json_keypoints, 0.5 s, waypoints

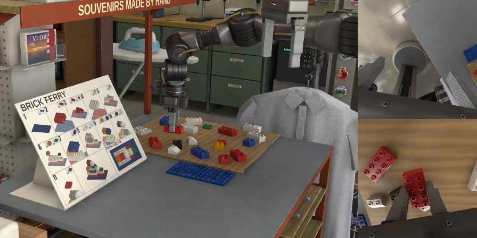R 458 -701 64, 0 0 -100, -56 -83 0, 30. L 457 5 447, 0 0 -100, 0 -100 0, 110. Base. Camera 992 965 639, -30 -91 -30, -95 30 3
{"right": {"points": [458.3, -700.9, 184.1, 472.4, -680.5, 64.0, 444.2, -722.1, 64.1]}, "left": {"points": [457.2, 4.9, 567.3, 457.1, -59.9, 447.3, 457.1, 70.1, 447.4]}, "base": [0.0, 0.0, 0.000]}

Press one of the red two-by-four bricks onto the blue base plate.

{"right": {"points": [474.9, -516.5, 181.6, 488.0, -502.2, 61.6, 462.1, -530.7, 61.6]}, "left": {"points": [457.5, 5.1, 567.2, 457.5, -59.9, 447.2, 457.4, 70.1, 447.3]}}
